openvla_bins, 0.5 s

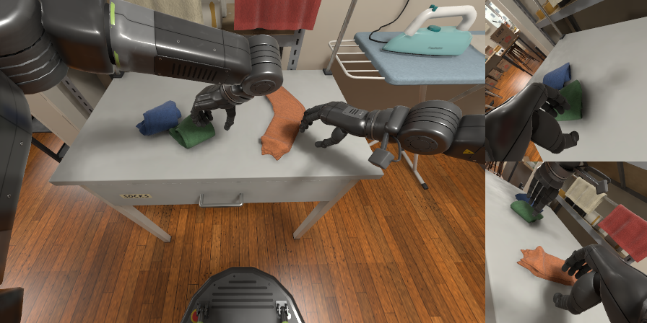R 183 -69 502, -27 30 91, -66 -75 5, 40, tips 15 19 125, 21 74 125, 4 75 125, -13 75 122, -27 77 109. L -66 -106 509, -6 54 84, 87 44 -22, 40, tips 15 -19 124, 21 -74 125, 4 -75 125, -12 -75 122, -27 -77 109. Base. Head 0 46. Camera 1252, 0 -57 -82

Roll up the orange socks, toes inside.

129 128 128 128 128 128 107 128 128 128 128 128 128 128 128 128 128 128 128 128 128 128 129 128 128 128 128 128 107 128 128 128 128 128 128 128 128 128 128 128 128 128 128 128 83 42 128 128 128
